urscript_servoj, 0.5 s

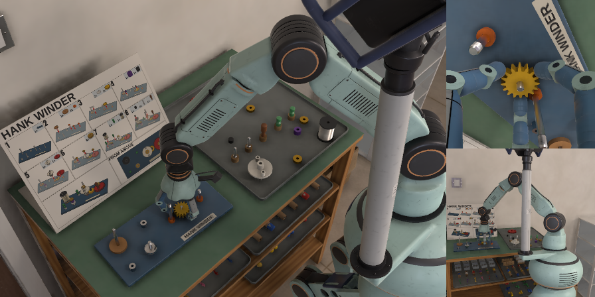R joints -48 39 97 -11 39 -60, 328 395 35, 0 0 -100, -44 90 0, 41, tips 0 -28 146, 23 13 146, -28 16 146. Torso joints 252. Base. Camera -310 821 1162, 49 -43 -76, -66 -75 0
servoj([-0.8364, 0.6794, 1.6894, -0.1837, 0.6818, -1.0554])
rq_move(181)
set_thumb([0.000, -0.028, 0.146])
set_index([0.023, 0.013, 0.146])
set_middle([-0.028, 0.016, 0.146])
set_torso([0.252])
set_base([0.000, 0.000, 0.0000])

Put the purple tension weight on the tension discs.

servoj([-0.8195, 0.5586, 1.7483, -0.1683, 0.7403, -1.0554])
rq_move(163)
set_thumb([0.000, -0.033, 0.146])
set_index([0.028, 0.016, 0.146])
set_middle([-0.029, 0.017, 0.146])
